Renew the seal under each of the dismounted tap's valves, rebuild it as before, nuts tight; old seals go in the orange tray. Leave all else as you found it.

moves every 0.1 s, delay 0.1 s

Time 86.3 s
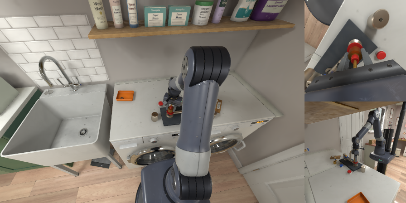C548 R532658368500600500405500531037e532538310

hold
R499499500500500500500
hold
R500500499
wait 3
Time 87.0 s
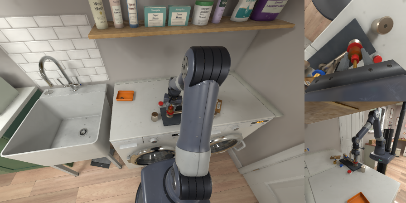C548 R532658368500600500402500521037e532538310

R500500499500500500512
hold
hold
hold
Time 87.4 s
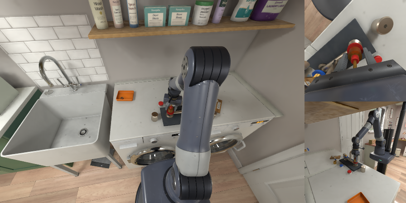C548 R532659368500600500402500521049e532538310

R500499500500502500500
R500499500500520500500
R500499500500542500500
R500499499500553500500
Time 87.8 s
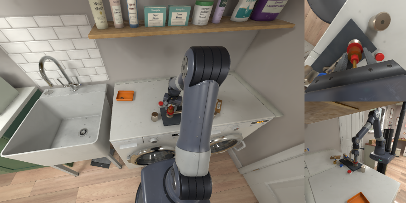C548 R532658368500600500409500541049e532538310

R500500499500556500500
R500500499500558500500
R501499499500557500500
R501499499500557500500
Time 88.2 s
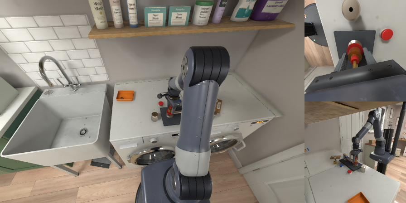C548 R532659368500600500470500595049e531538310

R500500500500557500500
R500500500500557500500
R500499499500557500500
R501499499500557500500
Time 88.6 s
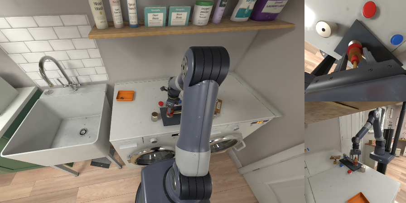C548 R532658368500600500552500585049e531538310

R501500499500557500500
R500500500501557500500
R500499500501557500500
R500499499500557500500
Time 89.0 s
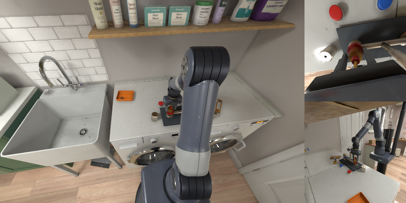C548 R532658368500600500599500516049e531538310

R501500499500557500500
R500500499500557500500
R500499499500557501500
R500499500500557501500
